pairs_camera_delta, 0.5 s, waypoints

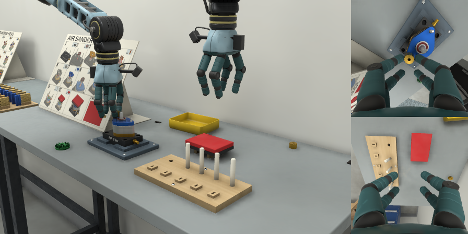R 104 -65 855, 0 96 29, 68 -22 70, 44, tips 18 -30 131, 19 30 131, -19 31 131, -19 -31 131. L -180 -16 1030, -1 95 30, -12 30 -95, 20, tips 18 18 131, 19 -18 131, -19 -18 131, -19 18 131. Base. Camera 1258, -1 -96 -29

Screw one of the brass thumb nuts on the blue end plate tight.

R: position x=+0 y=+0 z=+0 rotation rx=-0.1 ry=+0.0 rz=-0.1 thumb thumb_x=+1 thumb_y=-1 thumb_z=+0 index index_x=+0 index_y=+1 index_z=+0 middle middle_x=+0 middle_y=+0 middle_z=+0 ring ring_x=+0 ring_y=+0 ring_z=+0 | L: position x=+4 y=-3 z=+10 rotation rx=+0.0 ry=+33.0 rz=+9.7 grip=-20 thumb thumb_x=+0 thumb_y=-12 thumb_z=-5 index index_x=+0 index_y=+19 index_z=-8 middle middle_x=+0 middle_y=+19 middle_z=-8 ring ring_x=+0 ring_y=-20 ring_z=-8 | base forward=+0 left=+0 turn_left=+0.0
